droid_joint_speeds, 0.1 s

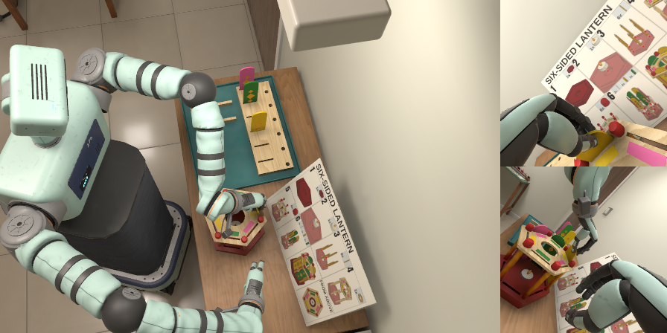R joints 103 46 -133 58 -135 -74 -89, 585 -163 199, -3 32 -95, 7 94 32, 25, tips 13 21 104, 18 58 105, 3 59 105. L joints 114 21 -112 86 101 -96 156, 549 30 190, 12 12 -99, -81 -57 -17, 0, tips 13 -32 104, 19 -45 105, 5 -44 106. Torso joints 268. Base. Camera 601 -368 1439, -7 38 -92, 97 23 2

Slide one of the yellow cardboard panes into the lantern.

[0.00, 0.00, 0.00, 0.00, 0.00, 0.00, 0.00, 0.69, 0.000, 0.000, 0.000, 0.000, 0.000, 0.000, 0.000, 0.000, 0.000, -0.06, 0.07, 0.06, 0.00, -0.04, 0.10, -0.19, 1.00, -0.010, 0.004, -0.003, 0.000, 0.000, 0.000, 0.000, 0.000, 0.000, 0.000, 0.000, 0.000, 0.00]
